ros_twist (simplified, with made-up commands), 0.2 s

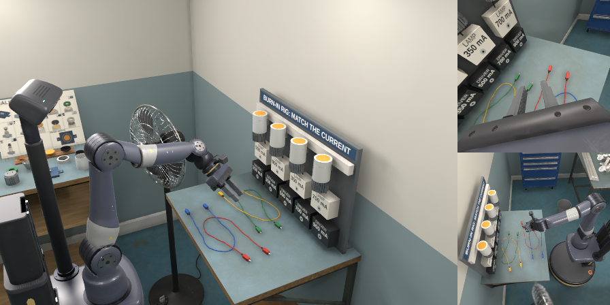R 554 -34 1052, 50 -52 -69, -72 -70 1, 32. Base. Camera -15 -1159 1901, 38 80 -47, 90 -43 -1

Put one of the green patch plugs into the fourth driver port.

twist: {linear: {x: 0.116, y: -0.014, z: -0.085}, angular: {x: -0.01, y: 0.00, z: -0.70}}
gripper: {position: 0.032}
cmd_vel: {linear: {x: 0.000, y: 0.000}, angular: {z: 0.00}}
